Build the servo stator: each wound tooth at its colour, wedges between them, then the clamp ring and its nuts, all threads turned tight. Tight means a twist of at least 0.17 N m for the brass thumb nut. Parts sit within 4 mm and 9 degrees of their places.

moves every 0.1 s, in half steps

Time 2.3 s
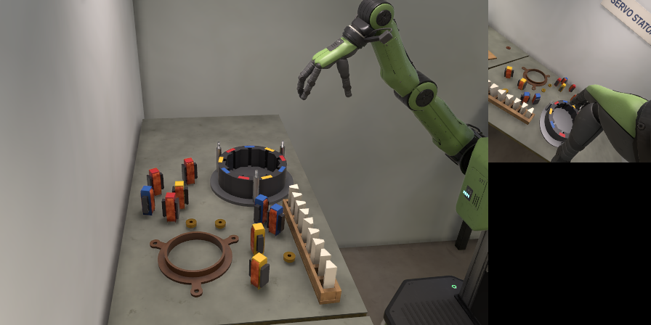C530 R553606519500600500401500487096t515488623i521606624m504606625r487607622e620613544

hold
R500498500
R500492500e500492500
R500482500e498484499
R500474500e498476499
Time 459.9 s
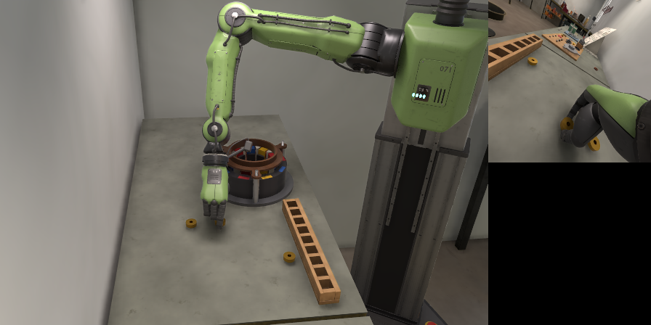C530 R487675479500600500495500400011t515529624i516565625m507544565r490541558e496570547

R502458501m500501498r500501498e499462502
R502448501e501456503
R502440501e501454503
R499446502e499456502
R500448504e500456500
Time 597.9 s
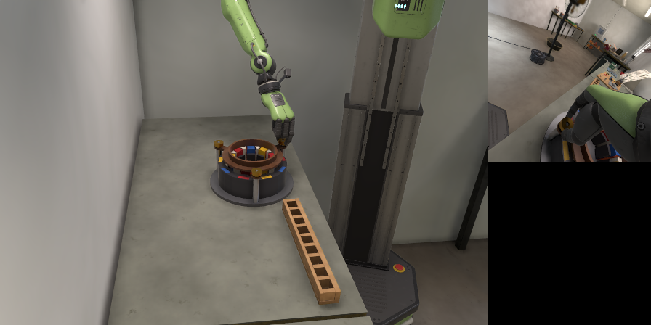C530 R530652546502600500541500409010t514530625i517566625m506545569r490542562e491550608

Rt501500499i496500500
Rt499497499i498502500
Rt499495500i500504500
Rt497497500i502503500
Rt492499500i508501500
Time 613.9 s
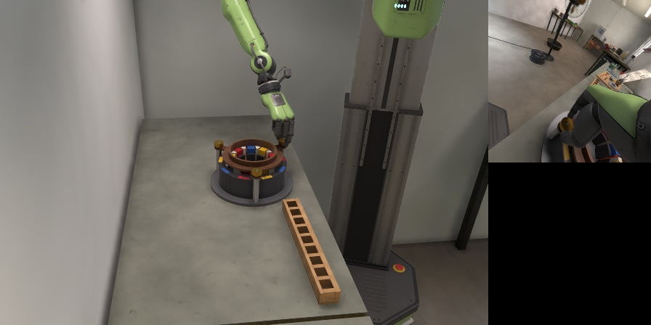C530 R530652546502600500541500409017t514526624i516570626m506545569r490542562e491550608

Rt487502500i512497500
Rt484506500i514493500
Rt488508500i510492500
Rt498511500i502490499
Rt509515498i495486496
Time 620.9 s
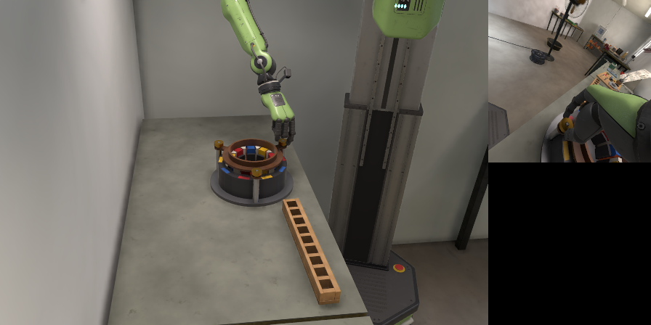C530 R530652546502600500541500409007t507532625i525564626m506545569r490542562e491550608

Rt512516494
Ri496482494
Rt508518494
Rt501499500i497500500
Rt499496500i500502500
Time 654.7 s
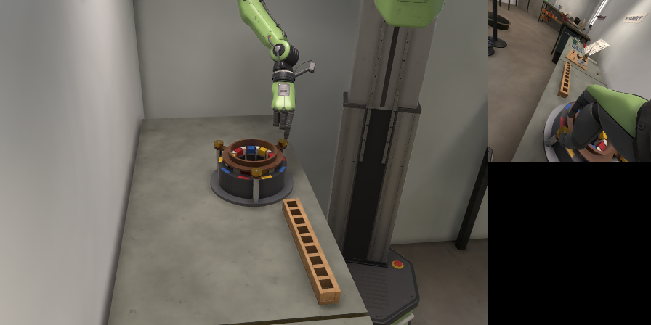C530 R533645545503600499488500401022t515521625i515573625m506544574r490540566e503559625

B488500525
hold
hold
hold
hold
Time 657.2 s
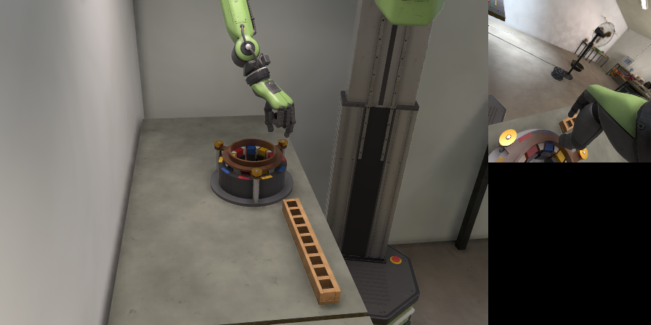C530 R524633523503600496576495435023t515520625i515573625m506544574r490540566e492526577

R482468474499464502500
R482468474499464502500
R481466476501464503500
R480466478501464503500
R480466478501466503500
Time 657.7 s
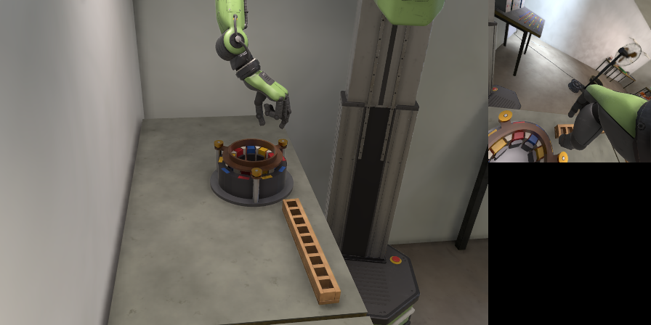C530 R519624516502600497593497465023t515520625i515573625m506544574r490540566e496517563

R480466478501466503500
R480464478501464503500
R481464476501464503500
R481464476501464503500
R482464474501464503500
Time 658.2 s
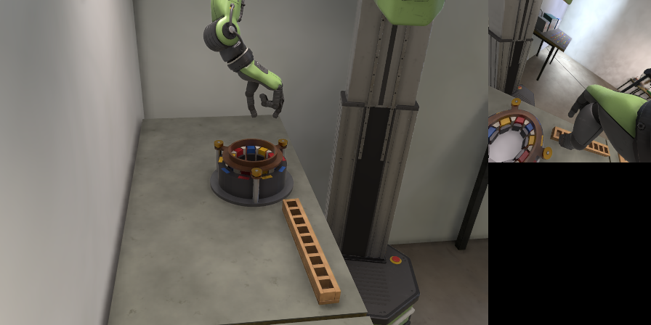C530 R514615510501600498600499497023t515520625i515573625m506544574r490540566e503511550

R483464472501466503500
R484464473502468501500
R491470478502474501500
R495480483502482501500
hold
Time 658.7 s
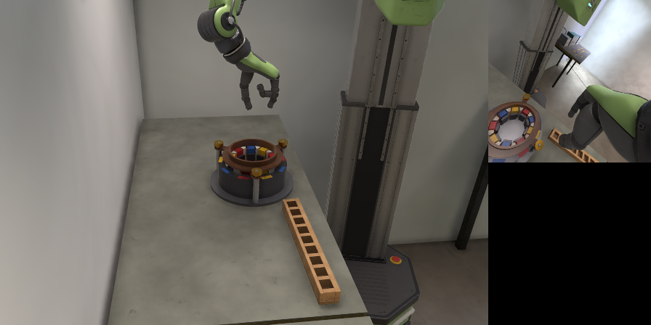C530 R510607504500600500597500523023t515520625i515573625m506544574r490540566e510509541

R499498497500498500500
hold
hold
hold
hold
R502506501e500508500
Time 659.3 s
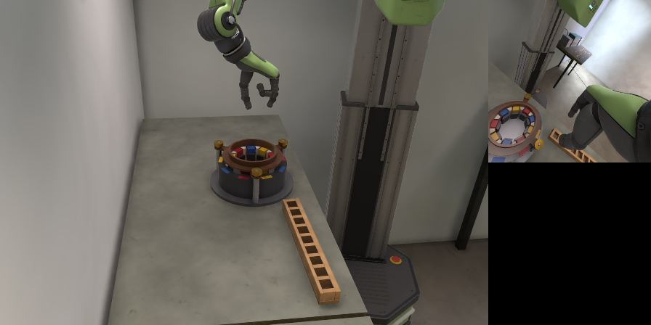C530 R510606503500600500597500524023t515520625i515573625m506544574r490540566e510509540

R502518501e500518500
R500530500e500532500
R498542499e501540498
R499552497e501546496
R501556498e501548496
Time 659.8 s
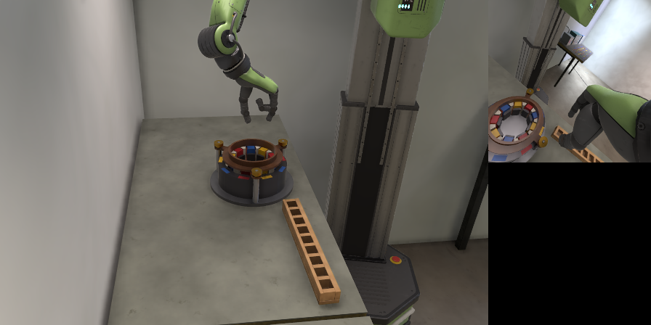C530 R510616504500600500597500524023t515520625i515573625m506544574r490540566e510518540

R503552499e501546496
R501546498e501546498
R501546498e501546498
R501548498e501546498
R501546498e500546500
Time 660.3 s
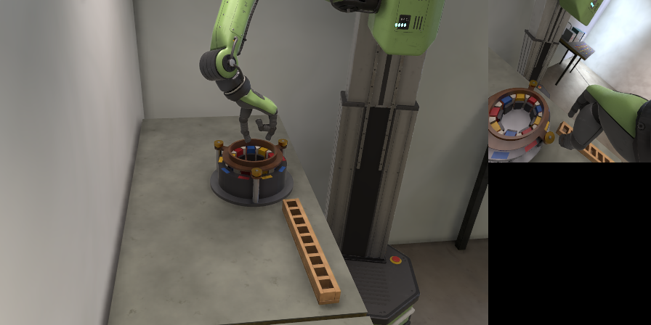C530 R510630504499600500597501524023t515520625i515573625m506544574r490540566e510531540

R501544498e500546500
R501546498501500498500e501546498
R500548500e501546498
R501546498e500546500
R499542497e499544502
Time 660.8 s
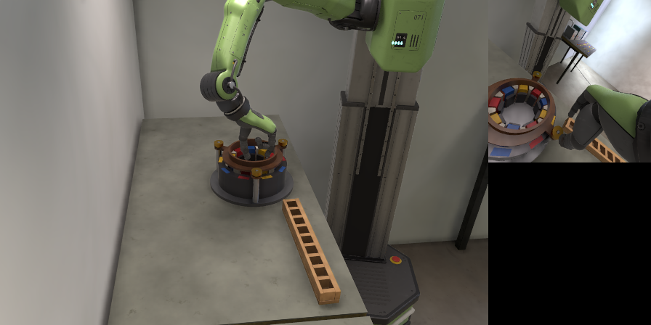C530 R510642504499600500597501524023t515520625i515573625m506544574r490540566e510543540

R501534498e499540502
R500522500e499528502
R500508500e499512502
hold
hold
hold
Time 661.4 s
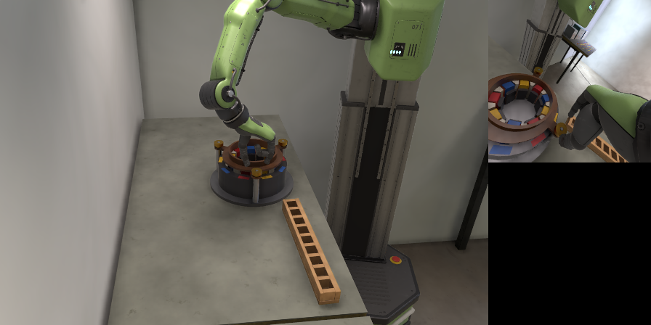C530 R510646504500600500597500524023t515520625i515573625m506544574r490540566e510549540

hold
R500506500
R502518501e500518500
R502532501e500532500
R501538498e500540500
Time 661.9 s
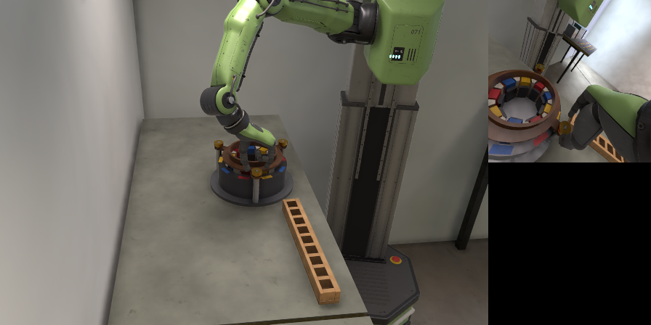C530 R510651504500600500597500524023t515520625i515573625m506544574r490540566e510553540

R499530497e500532500
R500514500
hold
hold
hold
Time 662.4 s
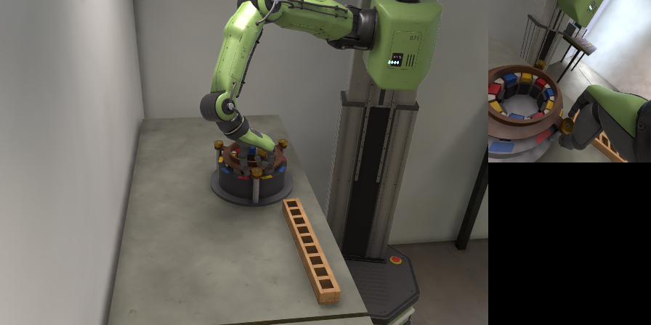C530 R510654504500600500597500524023t515520625i515573625m506544574r490540566e510557540

R500502500
Rt500504500i500497500
Rt500506500i500495500
R498500499
Rt500505500i500495500
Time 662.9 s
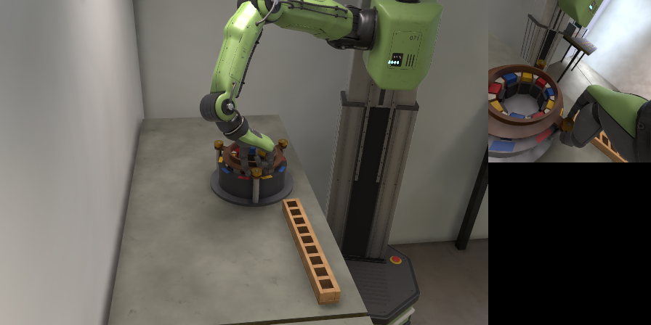C530 R510654504500600500597500524016t515525625i515569625m506544574r490540566e510557540

Rt500505500i500495500
Rt500505500i500495500
Rt500501500i500499500
Rt501514496i502486496m500500499r500500499
Rt503529488i505471488m500500497r500500497
Rt505540480i508461480
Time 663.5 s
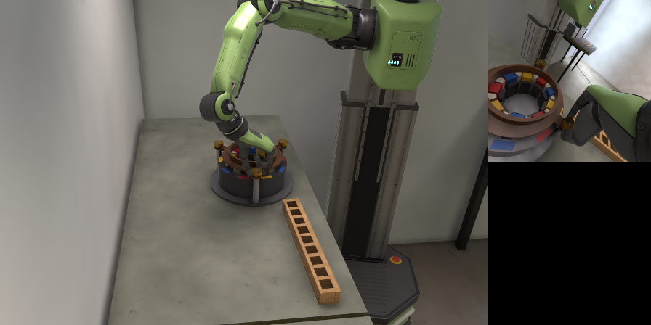C530 R510654503500600500597500524010t515530624i516566625m507544572r490540564e510557540

Ri507462480m500500497r500500497
R502500501t505539481i506461480m500500497r500500497
Rm500500497
Rm500500497r500500497
R502500501497510501500
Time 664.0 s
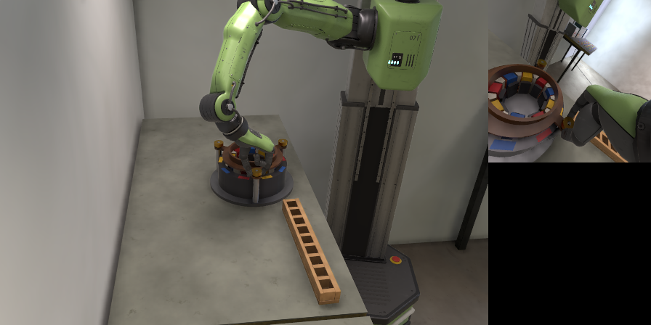C530 R510654503500600500597500523009t515530624i516565625m507544568r490540560e510557540

R502500501497522501500m500500497r500501497
R502498501496528500500
R502500501494532500500
R503500499496534500500t509539480m500500497r500501498
R501498498498532499500
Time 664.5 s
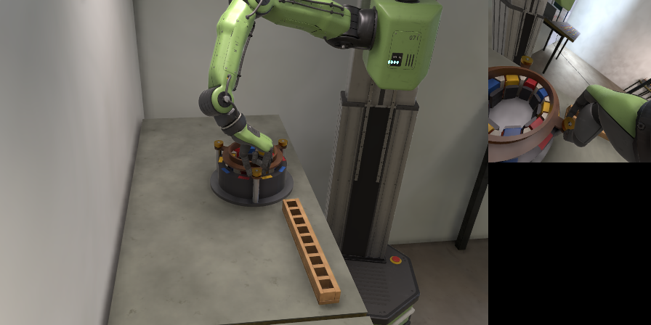C530 R510654504499600497600501499009t510530624i517565625m507544565r490542557e505556549

R500500496503532499500
R500500494504532500500t514539480m500501499r500501499
R500498494504530500500
R498498493504528500500t517540480i505463481
R498500493505526498500
